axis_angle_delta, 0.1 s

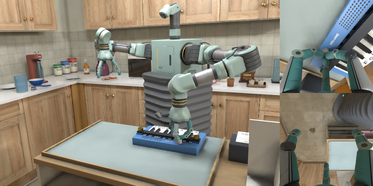R 374 -252 277, 0 0 -100, 0 100 0, 142, tips 0 -82 147, 71 41 147, -71 41 147. L 365 408 64, 0 0 -100, 4 -100 0, 3, tips 0 6 133, 13 -7 132, -5 -5 133. Base. Camera 1024 1130 505, -53 -82 -23, -83 55 -4

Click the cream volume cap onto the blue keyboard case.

right position: 0.0 0.0 0.0
left position: -0.1 0.0 -0.9; rotation: -0.76 -0.28 -0.58 0.1; gripper: 0.0; thumb: 0.0 -0.2 0.0; index: -0.3 0.2 0.1; middle: 0.2 0.3 0.0
base: 0.0 0.0 0.0
